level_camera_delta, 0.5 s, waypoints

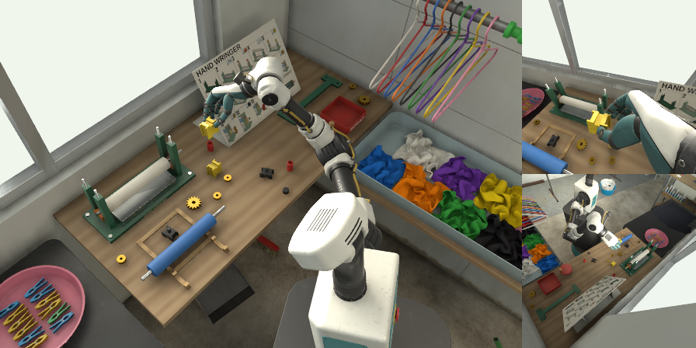R -137 961 966, -37 82 -44, -76 0 65, 27, tips 22 32 124, 22 72 128, 4 76 125, -13 77 122, -28 79 109. Base. Camera 1255, 0 78 62, 100 0 0

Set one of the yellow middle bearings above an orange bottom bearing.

R500500502500500500485t500506499i500494499m500499500r500500500l500500500 B563626434
